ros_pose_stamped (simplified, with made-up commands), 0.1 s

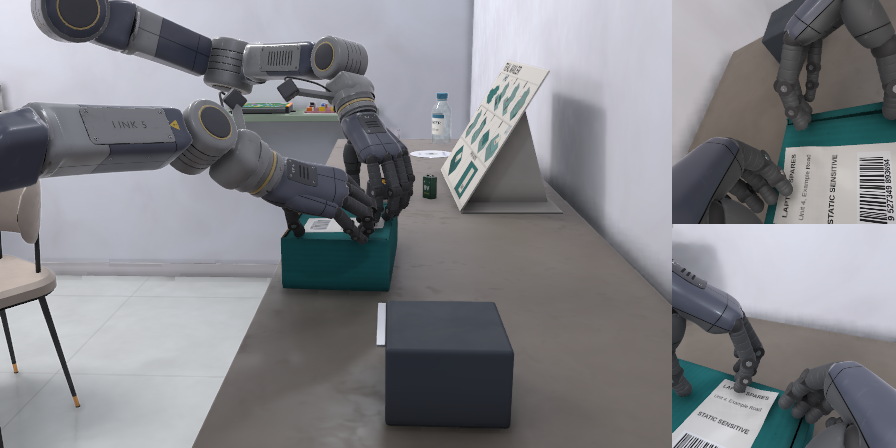R 515 16 88, 7 60 -80, 98 12 17, 70, tips 17 4 124, 21 89 125, 4 89 126, -10 90 121, -27 88 109. L 552 121 87, -1 1 -100, -62 79 1, 46, tips 16 -17 124, 21 -77 125, 3 -79 125, -13 -78 122, -28 -79 109. Base. Camera 691 -909 342, -17 95 -26, 98 18 -1
right_pose: {position: {x: 0.5148, y: 0.0161, z: 0.0884}, orientation: {x: -0.609, y: -0.727, z: -0.264, w: 0.176}}
right_gripper: {position: 0.0705}
right_thumb: {thumb_x: 0.0173, thumb_y: 0.0035, thumb_z: 0.1243}
right_index: {index_x: 0.0214, index_y: 0.0886, index_z: 0.1249}
right_middle: {middle_x: 0.0044, middle_y: 0.0894, middle_z: 0.1256}
right_ring: {ring_x: -0.0098, ring_y: 0.0901, ring_z: 0.1209}
right_little: {little_x: -0.0270, little_y: 0.0881, little_z: 0.1095}
left_pose: {position: {x: 0.5515, y: 0.1206, z: 0.0870}, orientation: {x: 0.326, y: -0.945, z: -0.006, w: 0.003}}
left_gripper: {position: 0.0462}
left_thumb: {thumb_x: 0.0156, thumb_y: -0.0168, thumb_z: 0.1239}
left_index: {index_x: 0.0206, index_y: -0.0771, index_z: 0.1254}
left_middle: {middle_x: 0.0026, middle_y: -0.0789, middle_z: 0.1254}
left_ring: {ring_x: -0.0125, ring_y: -0.0776, ring_z: 0.1219}
left_little: {little_x: -0.0276, little_y: -0.0791, little_z: 0.1090}
base: {forward: 0.0000, left: 0.0000, turn_left: 0.000}

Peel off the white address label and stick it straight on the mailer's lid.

right_pose: {position: {x: 0.5152, y: 0.0178, z: 0.0733}, orientation: {x: -0.613, y: -0.725, z: -0.254, w: 0.185}}
right_thumb: {thumb_x: 0.0114, thumb_y: 0.0033, thumb_z: 0.1243}
right_index: {index_x: 0.0214, index_y: 0.0888, index_z: 0.1249}
right_middle: {middle_x: 0.0045, middle_y: 0.0887, middle_z: 0.1253}
right_ring: {ring_x: -0.0146, ring_y: 0.0885, ring_z: 0.1227}
right_little: {little_x: -0.0279, little_y: 0.0917, little_z: 0.1080}
left_pose: {position: {x: 0.5336, y: 0.1127, z: 0.0818}, orientation: {x: 0.317, y: -0.944, z: -0.079, w: 0.036}}
left_gripper: {position: 0.0482}
left_thumb: {thumb_x: 0.0153, thumb_y: -0.0165, thumb_z: 0.1240}
left_index: {index_x: 0.0206, index_y: -0.0764, index_z: 0.1255}
left_middle: {middle_x: 0.0046, middle_y: -0.0819, middle_z: 0.1284}
left_ring: {ring_x: -0.0126, ring_y: -0.0779, ring_z: 0.1218}
left_little: {little_x: -0.0275, little_y: -0.0789, little_z: 0.1090}
base: {forward: 0.0001, left: 0.0000, turn_left: 0.000}
